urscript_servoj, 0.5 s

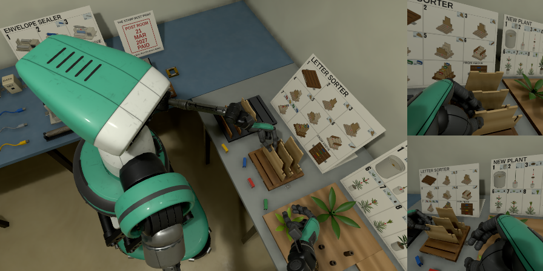R joints -16 46 42 116 94 -74 17, 406 -363 218, 5 71 -70, 100 -7 -1, 19, tips 15 30 124, 23 64 125, 6 64 125, -10 40 66, -21 40 60. L joints 39 17 -49 96 31 -46 67, 534 -111 109, -2 -75 -66, -100 3 0, 0, tips 15 -40 124, 25 -53 125, 5 -53 125, -10 -43 56, -22 -42 51. Torso joints 245. Base. Camera 86 -406 1058, 21 44 -87, 89 -46 -2
servoj([-0.2753, 0.8036, 0.7389, 2.0274, 1.6460, -1.2860, 0.2955]) # right
rq_move(205) # right
set_thumb([0.015, 0.030, 0.124]) # right
set_index([0.023, 0.064, 0.125]) # right
set_middle([0.006, 0.064, 0.125]) # right
set_ring([-0.010, 0.040, 0.066]) # right
set_little([-0.021, 0.040, 0.060]) # right
servoj([0.6793, 0.2981, -0.8509, 1.6749, 0.5364, -0.8001, 1.1711]) # left
rq_move(255) # left
set_thumb([0.015, -0.040, 0.124]) # left
set_index([0.025, -0.053, 0.125]) # left
set_middle([0.005, -0.053, 0.125]) # left
set_ring([-0.010, -0.043, 0.056]) # left
set_little([-0.022, -0.042, 0.051]) # left
set_torso([0.245])
set_base([0.000, 0.000, 0.0000])

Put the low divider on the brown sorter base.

rq_move(207) # right
set_middle([0.006, 0.063, 0.125]) # right
set_little([-0.021, 0.039, 0.059]) # right
servoj([0.6692, 0.3021, -0.8532, 1.6651, 0.5376, -0.7813, 1.1623]) # left
set_thumb([0.018, -0.062, 0.115]) # left
set_index([0.021, -0.040, 0.120]) # left
set_middle([0.005, -0.044, 0.120]) # left
set_little([-0.021, -0.041, 0.052]) # left
set_base([0.000, 0.000, 0.0001])
